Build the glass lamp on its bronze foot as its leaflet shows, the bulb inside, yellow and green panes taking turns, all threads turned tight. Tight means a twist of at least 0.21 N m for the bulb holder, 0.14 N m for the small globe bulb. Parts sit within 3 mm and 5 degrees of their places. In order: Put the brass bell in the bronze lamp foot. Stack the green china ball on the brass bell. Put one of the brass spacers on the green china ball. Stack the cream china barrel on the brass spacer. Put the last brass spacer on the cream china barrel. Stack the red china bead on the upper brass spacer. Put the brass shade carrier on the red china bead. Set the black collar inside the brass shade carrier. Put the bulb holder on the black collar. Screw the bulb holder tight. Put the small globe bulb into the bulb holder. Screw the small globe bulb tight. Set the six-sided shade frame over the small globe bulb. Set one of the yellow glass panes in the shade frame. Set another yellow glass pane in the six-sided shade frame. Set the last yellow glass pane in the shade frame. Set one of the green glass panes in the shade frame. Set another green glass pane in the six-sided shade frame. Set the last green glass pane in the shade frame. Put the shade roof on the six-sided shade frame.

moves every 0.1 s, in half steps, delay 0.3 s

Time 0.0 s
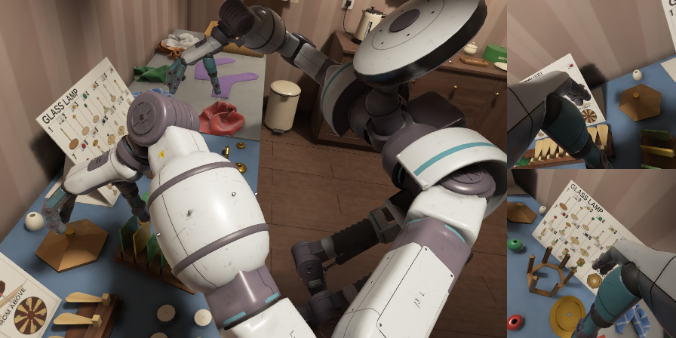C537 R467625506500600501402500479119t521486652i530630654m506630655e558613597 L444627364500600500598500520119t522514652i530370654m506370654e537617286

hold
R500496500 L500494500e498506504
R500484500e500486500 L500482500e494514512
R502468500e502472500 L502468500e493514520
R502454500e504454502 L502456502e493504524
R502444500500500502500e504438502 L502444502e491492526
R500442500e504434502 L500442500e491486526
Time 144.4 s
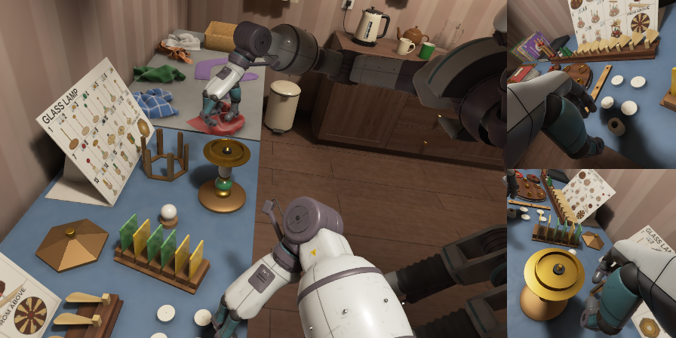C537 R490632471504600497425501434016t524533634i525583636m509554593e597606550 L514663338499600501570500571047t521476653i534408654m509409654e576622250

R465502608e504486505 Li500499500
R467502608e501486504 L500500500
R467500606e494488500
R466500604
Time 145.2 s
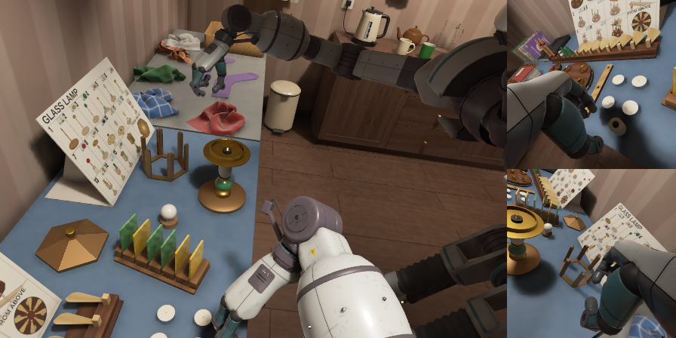C537 R477631514504600496425501434016t524533634i525583636m509554593e599602552 L515663338500600500570500571046t521475653i534409654m509409655e575621251

hold
hold
hold
L493510511
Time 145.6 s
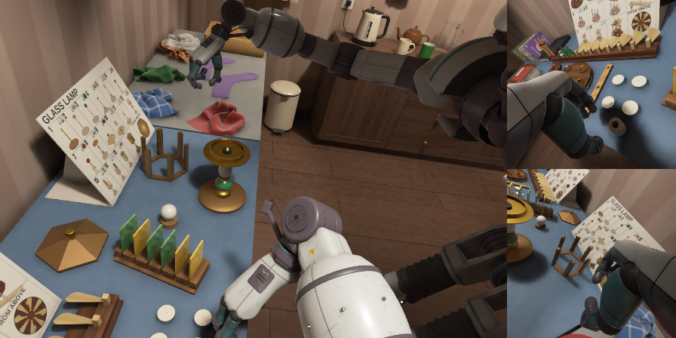C537 R473632524505600497425501434016t524533634i525583636m509554593e596602551 L514663338500600500570500571046t521475653i534409654m509409655e575621251

L483520522
R500500500 L478532530
L476536532
L482536524
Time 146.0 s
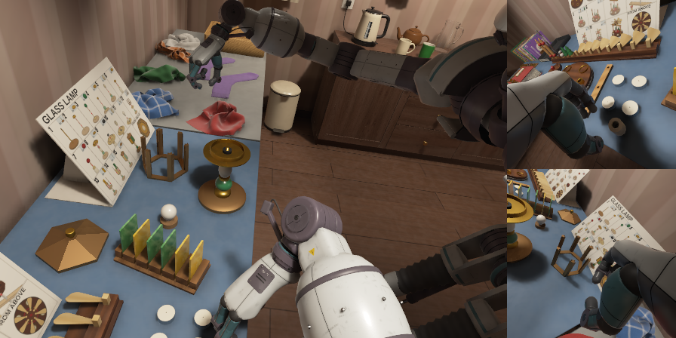C537 R473631524504600497425501434016t524533634i525583636m509554593e596601551 L514663338500600500570500571046t521475653i534409654m509409655e575622251

L490532515500500500500
L497528505
L501526502
L500516500
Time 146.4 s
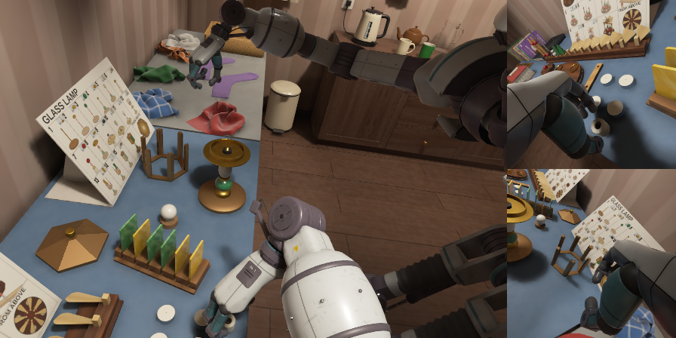C537 R473632524505600497425502434016t524533634i525583636m509554593e597601551 L510670344500600500570500571046t521475653i534409654m509409655e571627257

hold
hold
hold
Lt500499500i500501500m500502500
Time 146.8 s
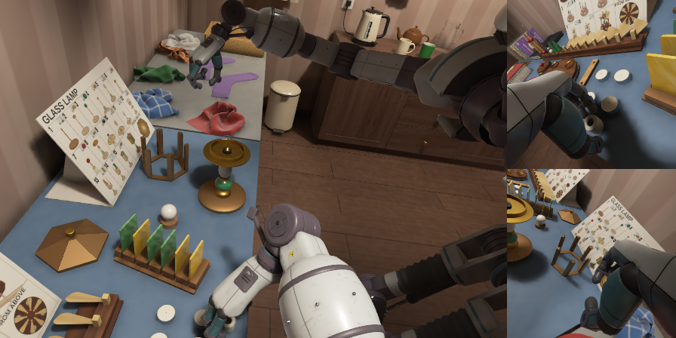C537 R473631524504600497425501434016t524533634i525583636m509554593e597601551 L509675345500600500570500571046t521475653i534409654m509409655e572629258

Lt500496500i500504500m500505500
Li500504500m500505500
Lt500496500i500504500m500505500
Lt500497500i500504500m500505500
Lt500497500i500504500m500505500
Lt500497500i500504500m500505500
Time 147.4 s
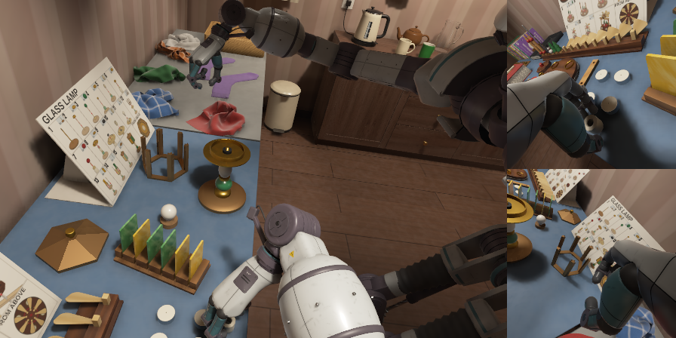C537 R473631524504600497425501434016t524533634i525583636m509554593e597601551 L509675345500600500570500571039t522472653i534412654m509413655e572629258

Lt500497500i500504500m500505500
Lt500497500i500504500m500505500
Lt500496500i500504500m500502500
Lt500501500i500504500m500500499
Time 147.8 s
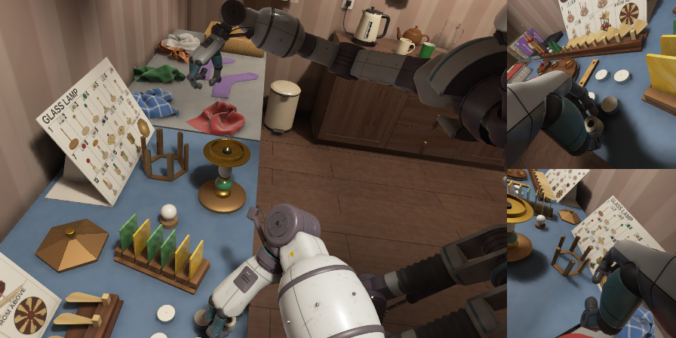C537 R473631524504600497425501434016t524533634i525583636m509554593e597601551 L509675345500600500570500571031t522469653i534417654m509419655e572629258

Li500505500
Lt500489498i499504499m500506498
Lt502479495i499506498m500510497
Lt501484496i499503498m500507498
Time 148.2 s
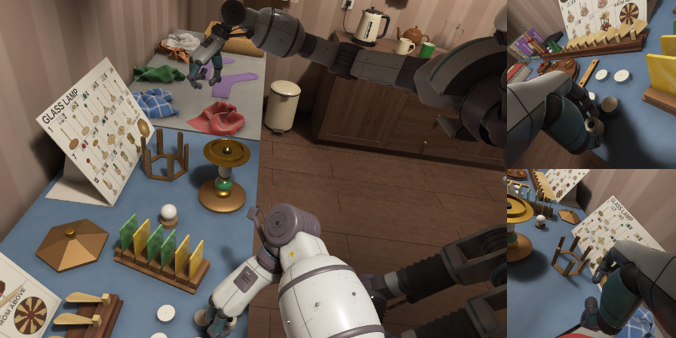C537 R473631524504600497425501434016t524533634i525583636m509554593e597601551 L509675345500600500570500571026t522468653i534421655m509421655e572629258

Lt501484496i499506498m499508497
Lt501482495i499508497m499510496
Lt501481495i499509497m499511496
hold
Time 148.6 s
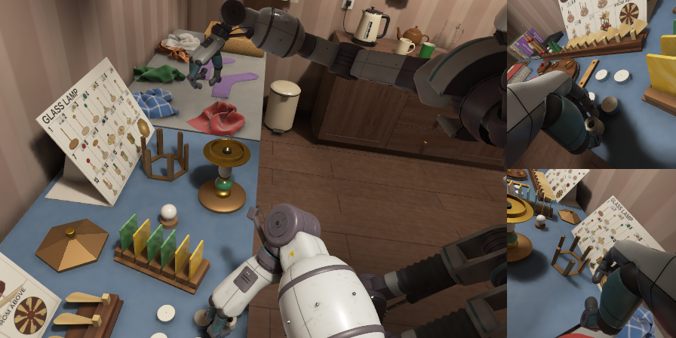C537 R473631524504600497425501434016t524533634i525583636m509554593e597601551 L509675345500600500570500571023t522466653i534422655m509422654e572629258

hold
L500490500
L501476502e489488499
L499462511e476478503
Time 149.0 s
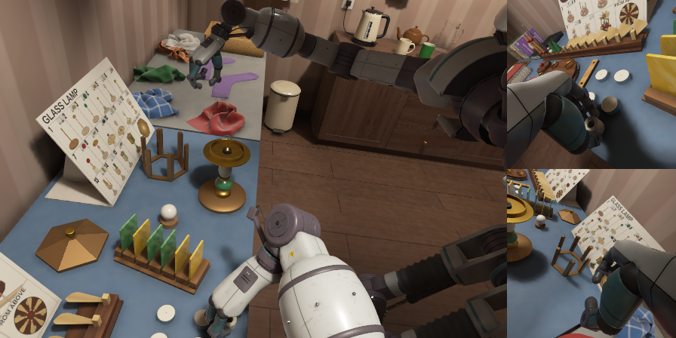C537 R473631524504600497425501434016t524533634i525583636m509554593e597601551 L509675345500600500570500571023t522466653i534422654m509423654e572629258

L498456521500498500500e452450506
L498452528500496500500t502479494e434420509
L499452532t502477493i498509497m500511495e425400514
L500452535499496498500t502475492i498511497m500513495e427400520
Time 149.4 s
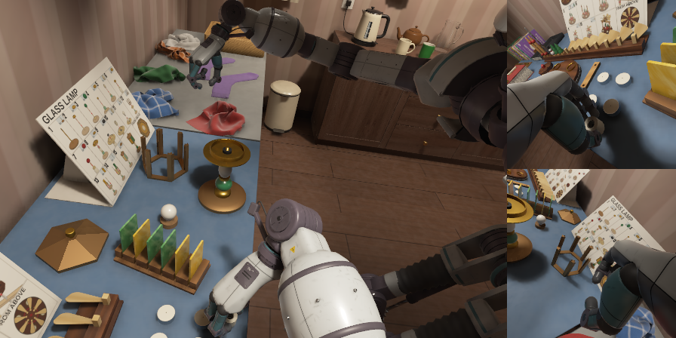C537 R473632524504600497425502434016t524533634i525583636m509554593e597602551 L509671345500600500570500571023t522466653i534422654m509423654e570627258

L498452536499494498500t502472491i498512496m499514494e429404527
L497448540501492498500e432404533
L500438548501492498500e430396546
L498428557499492498500e429388555
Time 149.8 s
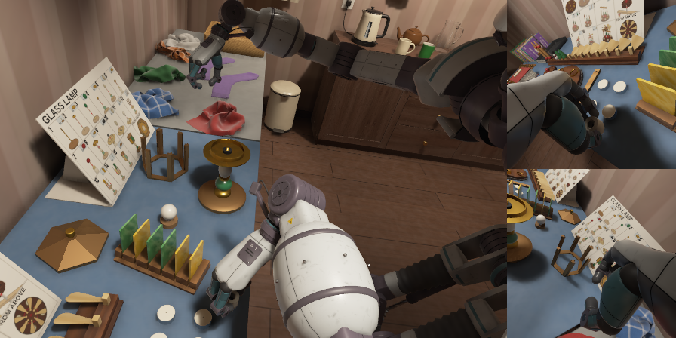C537 R473632524505600497425502434016t524533634i525583636m509554593e596602551 L509662352499600500569500573022t522465653i533422654m509423654e556610261

L498424570499492498500e427386572
L499426582499490498500e429388586
L500432592499490498500e434386601
L500440598499490498500e442380613
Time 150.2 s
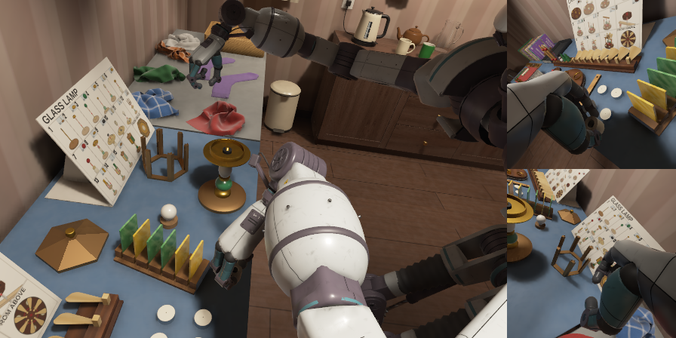C537 R473631524504600497425502434016t524533634i525583636m509554593e596602551 L509650361499600500564500576022t522465653i533422654m508423654e543589269

L500450604501490498500e452380619
L498456607502490499500e462378626
L499466609500490500500e475380633
L499472609500490500500e487384639
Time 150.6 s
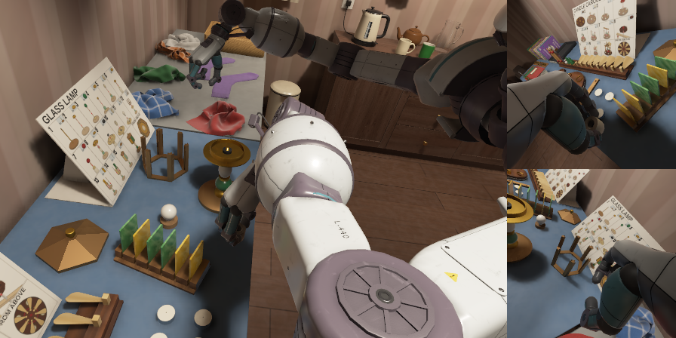C537 R473631524505600497425502434016t524533634i525583636m509554593e596601551 L509637378500600500559500581022t522465653i533422654m508423654e529567288

L500478611499490498500e490426628
L500482611502492499500e490470615
L500484611502492499500e490498607
L499484609500490500500e494504606
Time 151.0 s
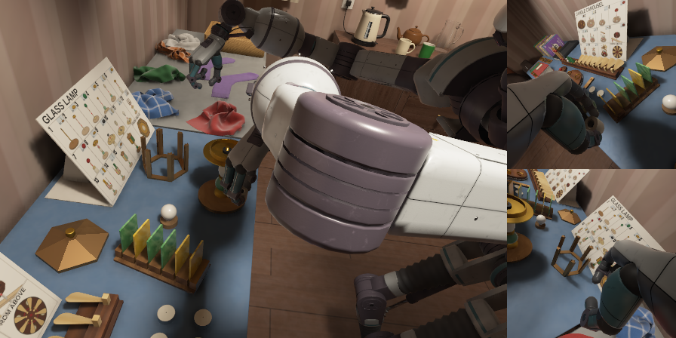C537 R473631524504600497425502434016t524533634i525583636m509554593e596602551 L509630399500600500553500585022t522465653i533422654m508423654e524543315

R500500500 L499484609500490500500e498508607
L501486608500492500500e504506603
L500488592502494501500e505510586
L502490570502494501500e501524560
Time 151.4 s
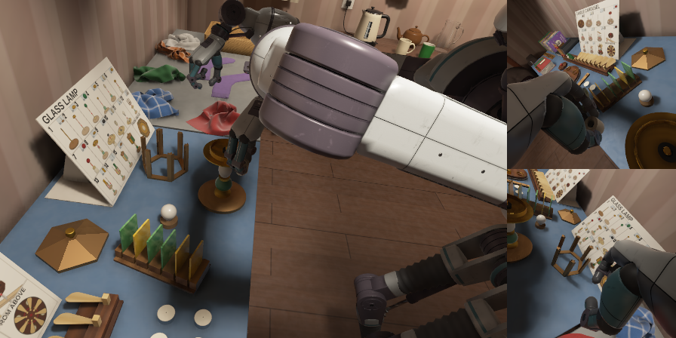C537 R473632524505600497425502434016t524533634i525583636m509554593e596602551 L509626422500600500547500588022t522465653i533422654m508423654e522539339

L500496535e499522532
L500498513e498512509
Lt501475492i498511497
Lt500481495i499508498m500511495
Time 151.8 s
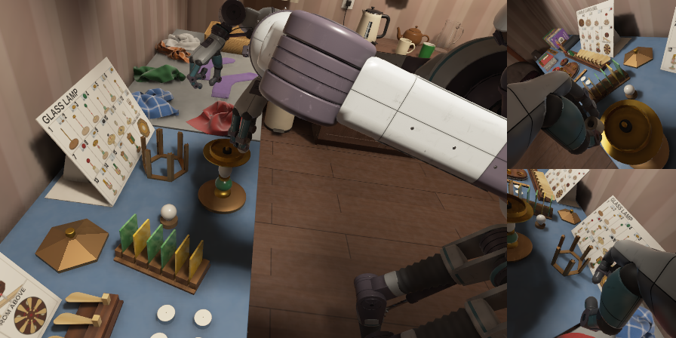C537 R474632525504600497425501434016t524533634i525583636m509554593e597602551 L509624441500600500542500591022t522465653i533422654m508423654e523542357

hold
L491502505499500498500e498510501
L472502512497500497500e495532512
L458504519496500495500e494544521
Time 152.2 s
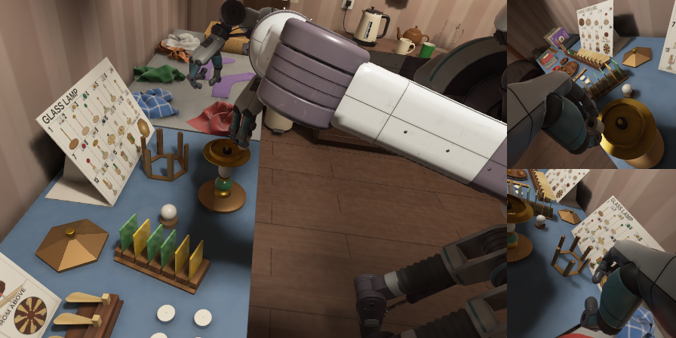C537 R473631524504600497425502434016t524533634i525583636m509554593e597601551 L509623442500600501542500591022t522465653i533422654m508423654e523543358

L449504524496500495500t501479494
L456506519497500497500t501476493i498510497m500513495
L474514512t502473492i498511497m499514494
L491518505t502472490i498512496m499515493
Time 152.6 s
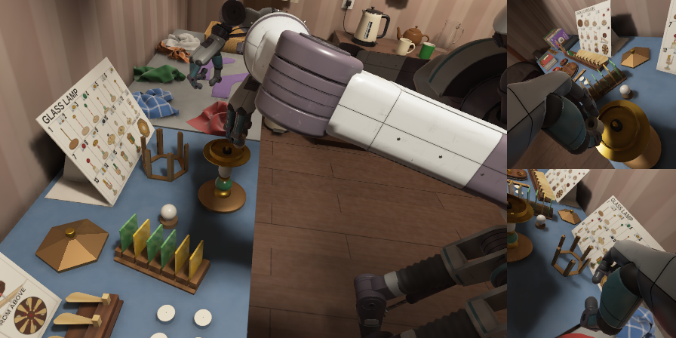C537 R474632524505600497425502434016t524533634i525583636m509554593e597602551 L505624444502600499542500591023t522466653i534422654m509423654e522549360

L498520501t502472491
L500516500
hold
L501504502
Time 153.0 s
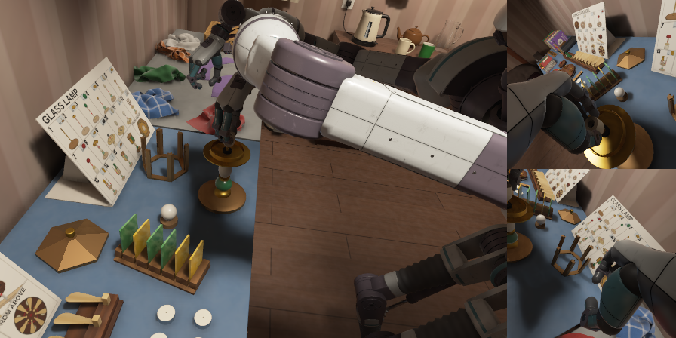C537 R473632524504600497425501434016t524533634i525583636m509554593e597601551 L499626447504600497542501591022t522465653i533422654m509423654e522552364

hold
hold
L501504502
L501508502
hold
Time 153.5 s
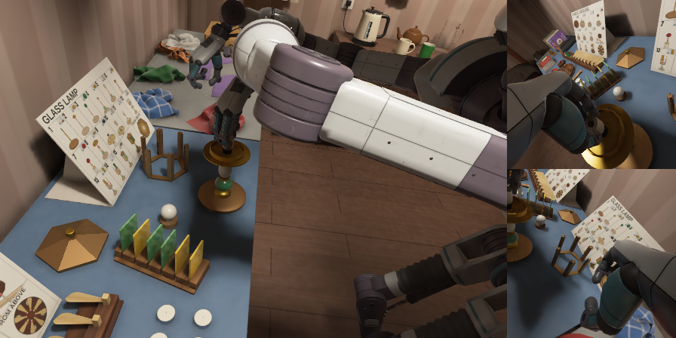C537 R473631524504600497425501434016t524533634i525583636m509554593e597601551 L498628447504600497542501591022t522465653i534422654m509423654e522553364

hold
L501508502500530500500e497500482
L501508502500562500500e494492466
L501508502500594500500e492476438
L499508502500614500500e494468418
L499506502500626500500e492484390
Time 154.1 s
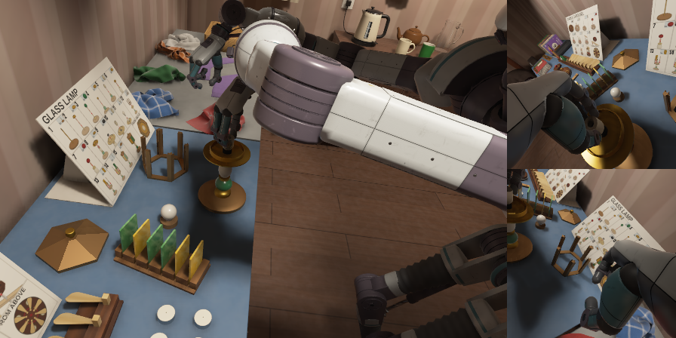C537 R473631524504600497425501434016t524533634i525583636m509554593e597601551 L498628447503600497553501585022t522465653i534422654m509423654e522553363

L498506501502628499500
L498508501502628499500e499504365
L498508501502626499500e506506373
L498506501502614499500e509516389
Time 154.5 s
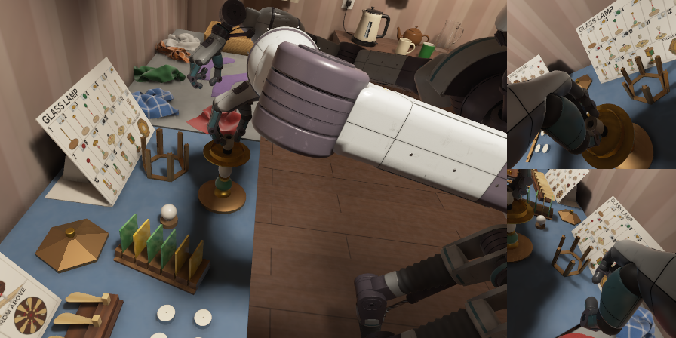C537 R474631524504600497425501434016t524533634i525583636m509554593e597602551 L499628447500600494597501523022t521465653i533423654m509423654e521547348

L498506501504600499500e509522403
L496506501504590499500
L496506501504580499500e507514448
L496506501504570499500
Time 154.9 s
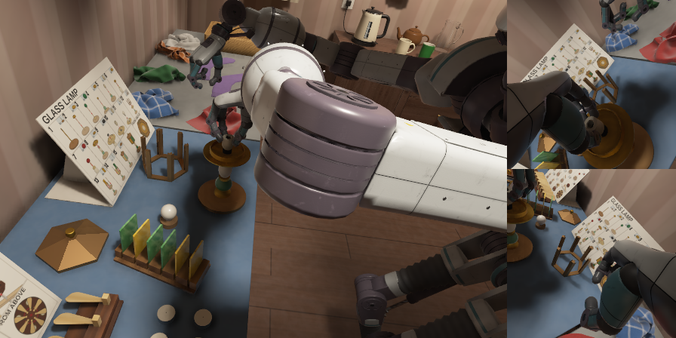C537 R474631524504600497425501434016t524533634i525583636m509554593e597601551 L499628447496600495583500445022t521465653i533423654m509423654e521548324

L496506501504564499500
L496506501502562499500
L497506503502564499500e496540493
L497508503502564499500e494540502
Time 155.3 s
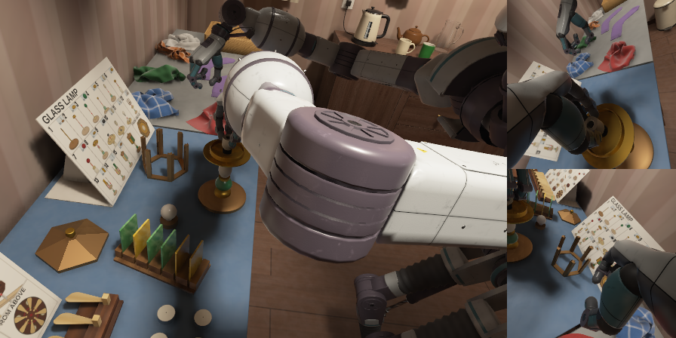C537 R474631524504600497425501434016t524533634i525583636m509554593e597602551 L499628447495600498543500410022t522465653i533423654m509424654e523550313

L497508503501564498500e492554509
L497508503501566498500e489570520
L497508503499572498500e487578535
L497508503500580500500e485570556
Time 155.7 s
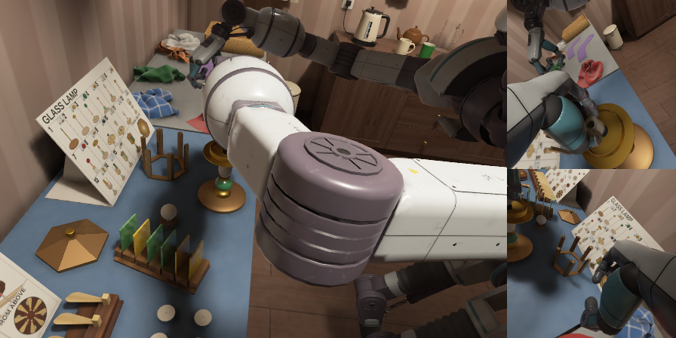C537 R474631524504600497425501434016t524533634i525583636m509554593e597601551 L499628447494600501501501400022t522465653i534423654m509424654e522556311

L497508503500588500500e486558573
L499508502499600498500e488546593
L499508504499610498500e489530618
L499508504499620498500e494512635
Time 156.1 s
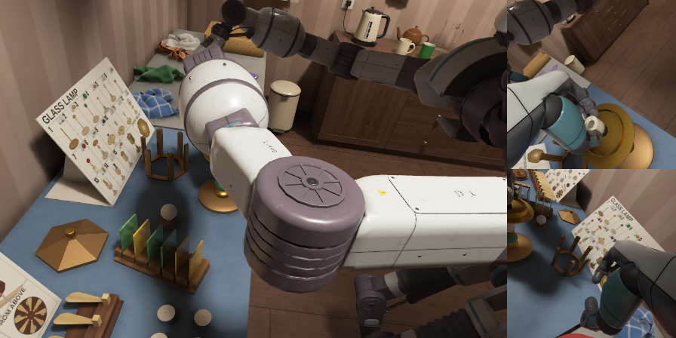C537 R474631524504600497425502434016t524533634i525583636m509554593e597602551 L499628447496600503451501413022t523465653i534422654m509424654e520569317

L499510504498624501500e501498644
L501508504498628501500e507488644
L501508504496626501500e513482630
L501508504496622501500e516460610
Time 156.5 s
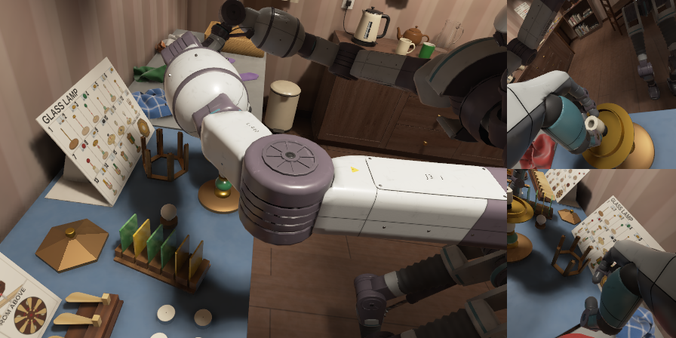C537 R473631524504600497425502434016t524533634i525583636m509554593e596602551 L499628447499600506404501471022t523465653i534422654m509424654e518575337

L502508506497614503500t499473491e518420589
L501506504497602503500e519406570
L501506504496588501500e519424549
L501506504498560501500e511456530
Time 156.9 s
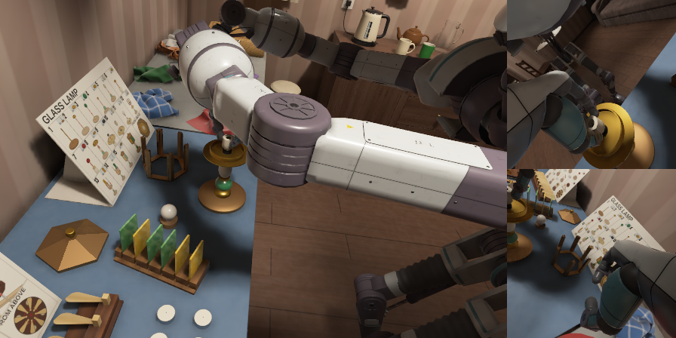C537 R473631524504600497425502434016t524533634i525583636m509554593e596602551 L498628447504600505416500554022t523465653i534422654m509424654e520571361

L501506502498528501500
L501506502
hold
hold
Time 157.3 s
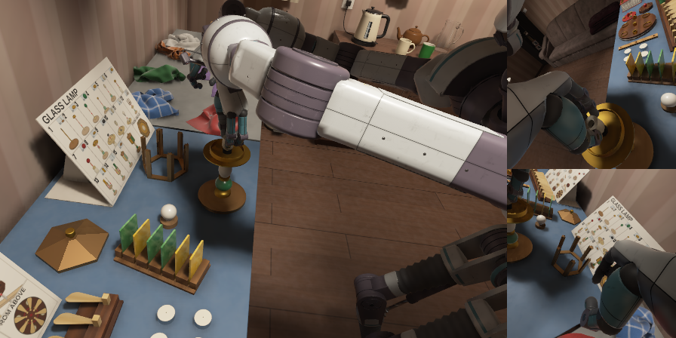C537 R474631524504600497425501434016t524533634i525583636m509554593e597602551 L499628447505600502453501588022t523465653i534422654m509424654e523556371

Lt499482495i499508498m500510496
L501506502499498498500t500496499i500502499m500502499
Lt500501500i500499500m500499500
L501508502502492499500
L501506502500470500500t500501500i499499500
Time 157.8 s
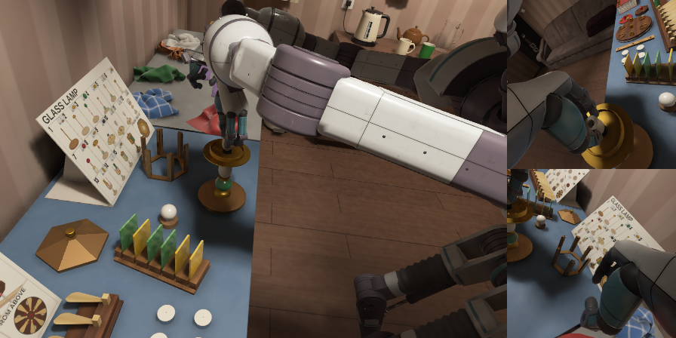C537 R474631524504600497425501434016t524533634i525583636m509554593e597602551 L499628447504600501454501589022t523465653i534422654m509423654e523555371

L501506502500442500500m500499500
L500504500500412500500t500503500i500497500m500497500
L499502498502390499500t500503500e481532437
L499500498501380498500t500502500e481520416
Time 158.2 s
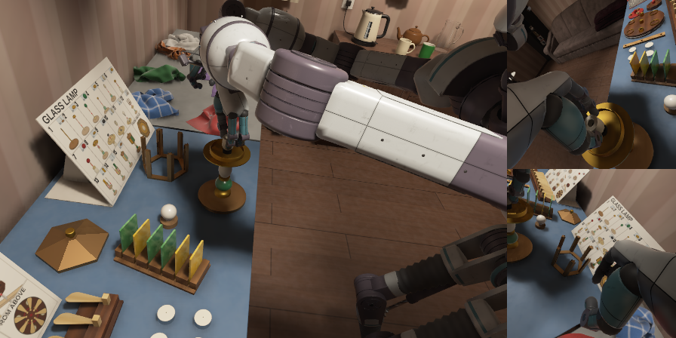C537 R474631524504600497425501434016t524533634i525583636m509554593e597602551 L499629447504600501442501581026t523467653i534419654m509421654e523557371

L499498498501378498500m500497500
L499500498503378497500t499499500e486508375
L499498498504378499500i500499500e493492362
L498498499504378499500m500499500e501478362
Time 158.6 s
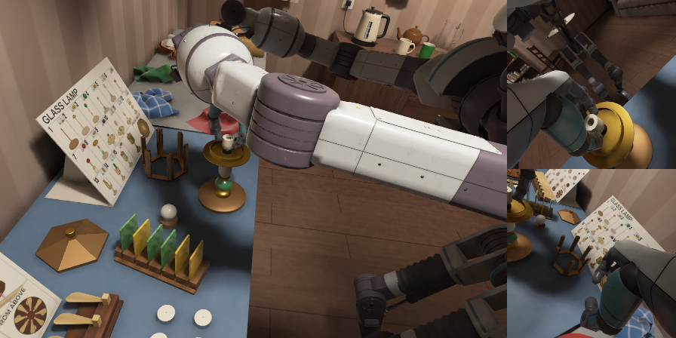C537 R473631524504600497425501434016t524533634i525583636m509554593e597602551 L499629448501600503402500520032t523469653i534416654m509418654e520562360

L500496500504380499500e509462370
L499496498506386498500
Re500500500 L502496499506396500500e522424412
L502498499506410500500
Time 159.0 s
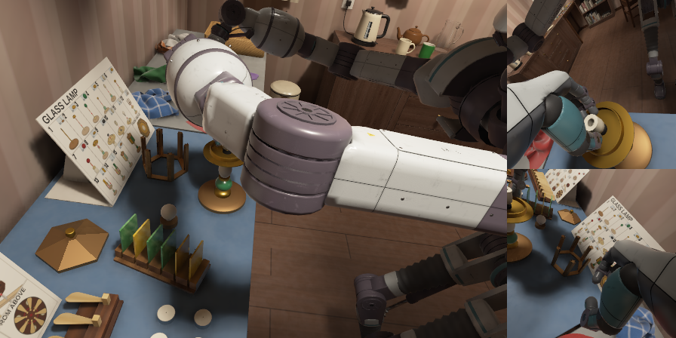C537 R473631524504600497425501434016t524533634i525583636m509554593e597602551 L498630448497600502420499440033t522469653i534416654m509416654e518560336

L502496501504424501500e529392477
L502498501504434501500
L501498504502440501500e542360542
L502498501502446501500t500499500
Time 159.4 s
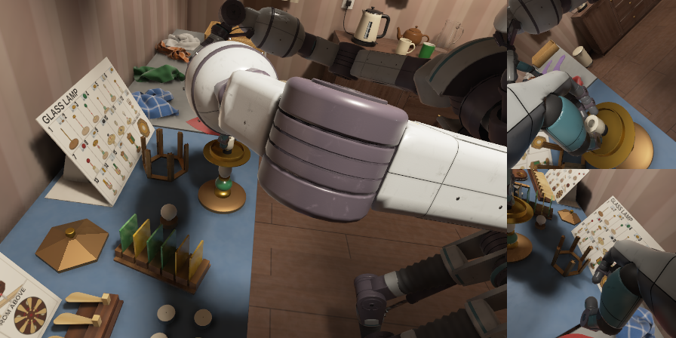C537 R473631524504600497425501434016t524533634i525583636m509554593e597602551 L498629447496600501476500403033t522469653i534415654m509416654e522546320

L502496501501454502500
L502498501501460502500e562378596
L501498502500462500500t501498500
L502500501500464500500
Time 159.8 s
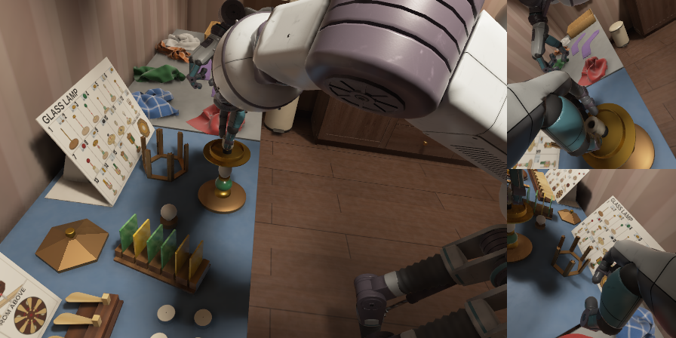C537 R473631524504600497425501434016t524533634i525583636m509554593e597601551 L498629447496600500517501401034t521470653i534415654m509416654e530520327

L501496502500468500500t502497500
L501496502499480502500t502496500
hold
hold
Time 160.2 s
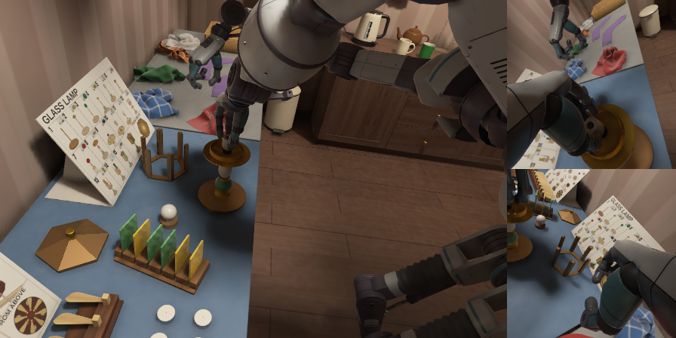C537 R473631524505600497425502434016t524533634i525583636m509554593e597602551 L499630447496600499541501409034t520470653i534415654m509416654e543498348

L498500499500500500500t502495499
Lt502495499
Lt501495499
Lt500495499
